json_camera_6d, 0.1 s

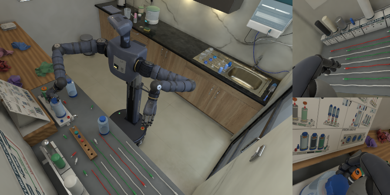R -711 19 1258, -11 67 73, -98 -19 3, 40, tips 15 18 124, 25 73 126, 6 74 125, -10 43 56, -22 41 51. L -3 130 1058, -11 67 74, 25 -70 67, 96, tips 15 12 123, 21 -106 124, 4 -106 125, -13 -107 122, -28 -104 102. Base. Camera 2079, 11 -67 -74
{"right": {"position": [-0.711, 0.019, 1.258], "rotation": [-0.158, 0.717, -0.678, -0.982, -0.188, 0.030], "gripper": 0.040, "thumb": [0.015, 0.018, 0.124], "index": [0.025, 0.073, 0.126], "middle": [0.006, 0.074, 0.125], "ring": [-0.010, 0.043, 0.056], "little": [-0.022, 0.041, 0.051]}, "left": {"position": [-0.003, 0.130, 1.058], "rotation": [-0.962, -0.257, 0.092, 0.251, -0.701, 0.668], "gripper": 0.096, "thumb": [0.015, 0.012, 0.123], "index": [0.021, -0.106, 0.124], "middle": [0.004, -0.106, 0.125], "ring": [-0.013, -0.107, 0.122], "little": [-0.028, -0.104, 0.102]}, "base": [0.000, 0.000, 0.000]}

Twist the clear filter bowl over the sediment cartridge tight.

{"right": {"position": [-0.710, 0.020, 1.258], "rotation": [-0.112, 0.726, -0.679, -0.988, -0.154, -0.002], "gripper": 0.041, "thumb": [0.015, 0.017, 0.124], "index": [0.025, 0.075, 0.126], "middle": [0.006, 0.075, 0.125], "ring": [-0.010, 0.043, 0.056], "little": [-0.021, 0.041, 0.051]}, "left": {"position": [-0.003, 0.130, 1.058], "rotation": [-0.962, -0.257, 0.091, 0.251, -0.701, 0.668], "gripper": 0.096, "thumb": [0.015, 0.012, 0.123], "index": [0.021, -0.106, 0.124], "middle": [0.004, -0.106, 0.125], "ring": [-0.013, -0.107, 0.122], "little": [-0.028, -0.104, 0.102]}, "base": [0.000, 0.000, 0.000]}
